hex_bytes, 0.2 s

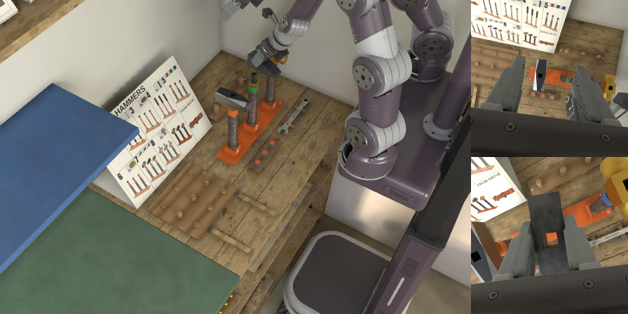R 87 1117 1267, -37 86 34, 74 5 67, 34. L -2 859 1165, -44 86 27, 52 0 86, 54. Base. Camera 1452, 1 79 62, 100 -1 0

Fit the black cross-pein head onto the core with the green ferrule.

8457948FE8C783D5A7FEC8058028068008008006D4800800800
